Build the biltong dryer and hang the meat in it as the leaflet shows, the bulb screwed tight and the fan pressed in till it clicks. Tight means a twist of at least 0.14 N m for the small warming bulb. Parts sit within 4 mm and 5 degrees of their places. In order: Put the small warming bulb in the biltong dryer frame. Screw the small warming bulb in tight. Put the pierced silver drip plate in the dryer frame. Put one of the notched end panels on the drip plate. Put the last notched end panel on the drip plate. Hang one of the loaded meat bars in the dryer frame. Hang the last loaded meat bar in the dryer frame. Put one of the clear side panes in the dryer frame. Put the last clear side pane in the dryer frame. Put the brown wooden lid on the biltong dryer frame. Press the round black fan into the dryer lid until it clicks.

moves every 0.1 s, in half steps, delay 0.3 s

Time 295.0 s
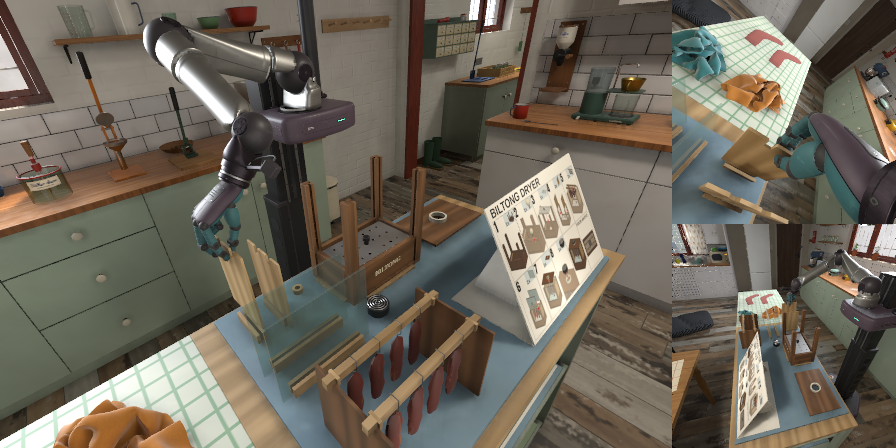C531 R441593382500600500424500434000t515539624i524553626m506554625r490542556l478542551e406502461

R528360525e509426542
R537358533
R548362541498500498500
R559368547
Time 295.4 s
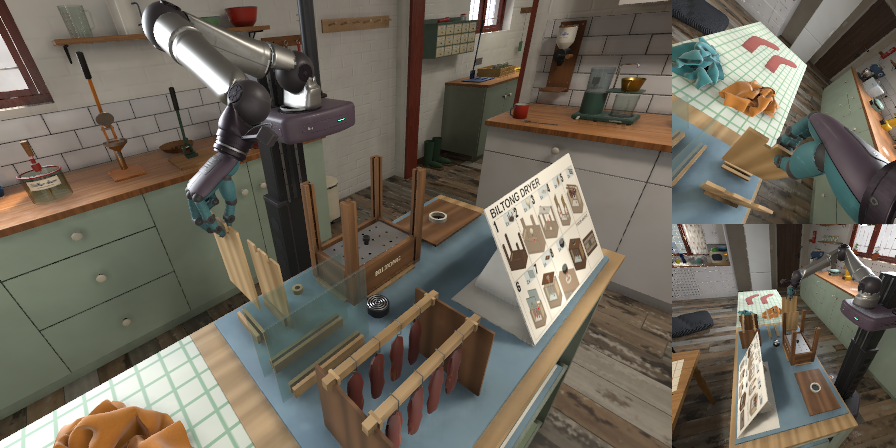C531 R442577383500600500424500435000t515539624i524553626m506554625r490542556l478542551e407493465

R568378554e528434535
R579386562498500500500e531438532
R585396570e534444526
R593406575498502500500
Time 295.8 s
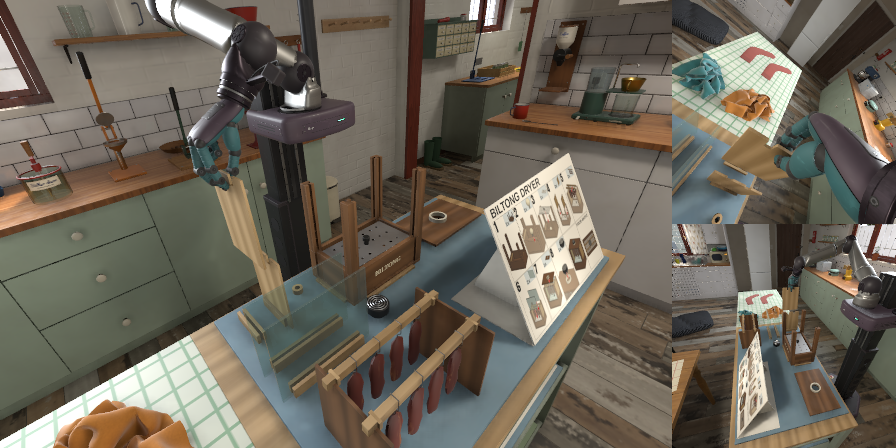C531 R449556388501600498424499435000t515539624i524553626m506554625r490542556l478542551e410481472

R598416580
R603426583
R607434586i497489496m500493497r500501500
R611444588498500500500
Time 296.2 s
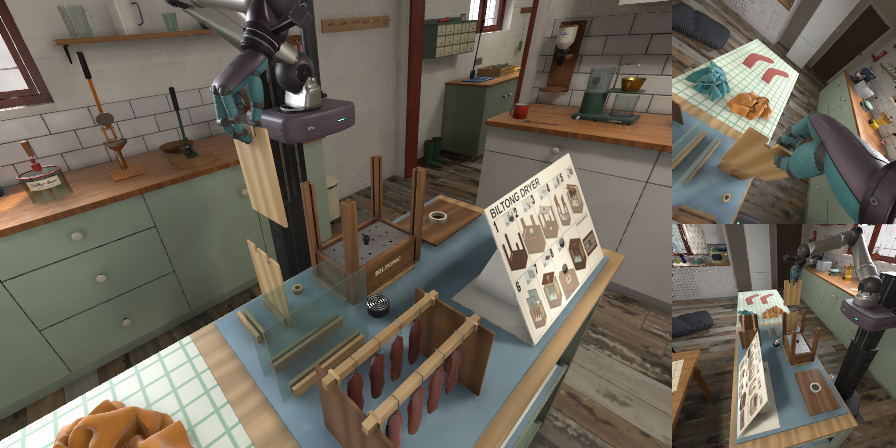C531 R461539398501600497424499436000t515539624i524553626m506554625r490542556l478542551e415471477

R612452590
R616460593
R616468593
R618474593500502498500e589448515
